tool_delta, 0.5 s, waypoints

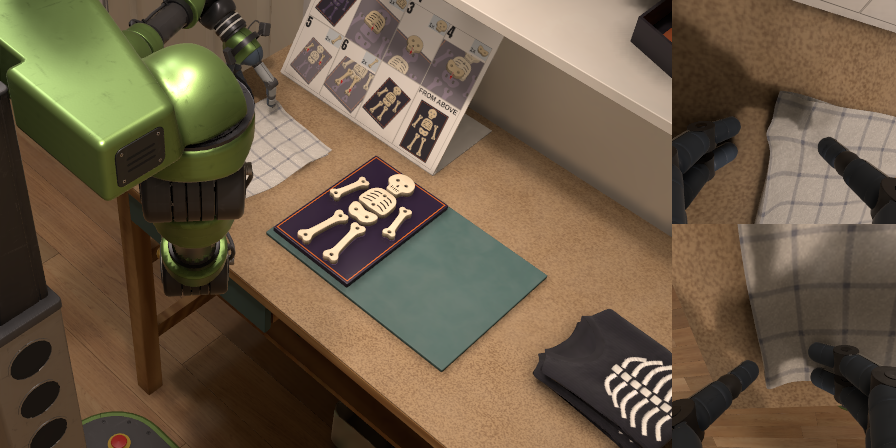R -237 1410 1459, -12 98 13, 63 18 -76, 41, tips 0 -29 145, 12 28 146, -12 29 146. L -56 1414 1644, 29 95 -12, 72 -30 -63, 64, tips 0 37 145, 12 -43 146, -12 -45 146. Base. Camera 2248, 5 73 68, 100 -7 0

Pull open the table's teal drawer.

R511558444487503477499t500500500i500501500m500499500 L472518447513505470492t500501500i500507501m500509501 B500500500
